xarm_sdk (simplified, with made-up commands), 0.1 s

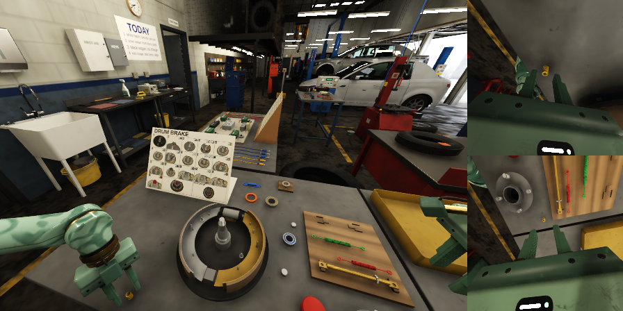R 383 -326 1065, 0 -1 -100, 100 0 0, 32. L 247 328 890, -19 -32 -93, 87 -50 0, 32. Base. Head 14 31. Camera 155 23 1395, 83 21 -51, 25 -97 0
right.set_servo_cartesian([383.1, -326.4, 1064.7, -180.0, 0.6, 89.9])
right.set_gripper_position(250)
left.set_servo_cartesian([247.4, 328.0, 890.3, -179.9, 21.7, 60.0])
left.set_gripper_position(250)
base.move(0.0, 0.0, 0.0)
head.move(14.4, 30.6)

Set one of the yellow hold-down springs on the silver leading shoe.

right.set_servo_cartesian([382.9, -326.5, 1064.8, -180.0, 0.6, 89.9])
left.set_servo_cartesian([246.7, 327.8, 879.0, -180.0, 21.5, 59.9])
